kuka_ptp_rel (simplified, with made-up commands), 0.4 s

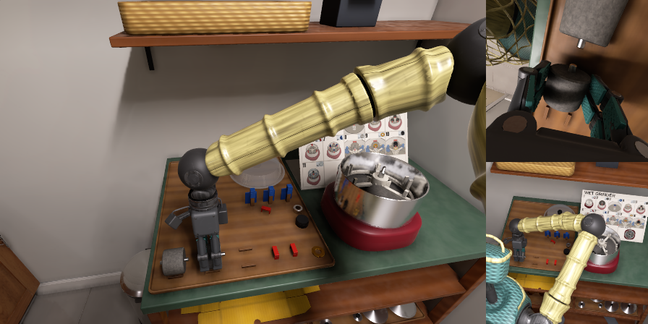R joints 121 9 65 117 -59 -64 -16, 486 142 49, -15 -5 -99, 94 29 -16, 59. Torso joints 558. Base. Head 8 34. Camera 138 12 565, 82 11 -56, 14 -99 0

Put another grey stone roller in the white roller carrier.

PTP_REL {A1 3.96, A2 5.52, A3 2.89, A4 -0.49, A5 4.26, A6 -5.50, A7 -0.79}
GRIP(49.2)
